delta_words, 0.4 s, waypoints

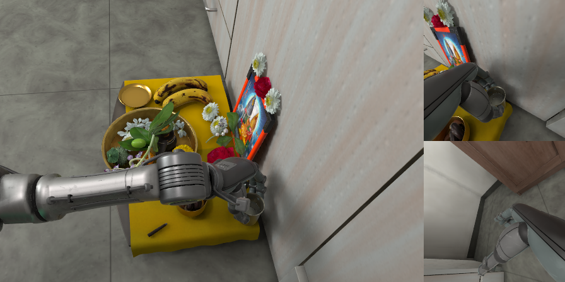R 30 469 -490, 95 12 30, 24 34 -91, 114, tips 18 -13 147, 25 124 148, 5 125 149, -15 125 145, -33 123 122. L 143 671 311, 37 91 -20, -49 0 -87, 44, tips 18 -25 148, 25 -88 149, 5 -87 149, -14 -82 145, -32 -84 130. Camera 803, 7 81 58, 100 -9 0

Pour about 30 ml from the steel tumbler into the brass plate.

R up 1 tipaway 0 L left 10 up 41 away 8 close 15t502482496i499513498m500506499r500499500l500499500
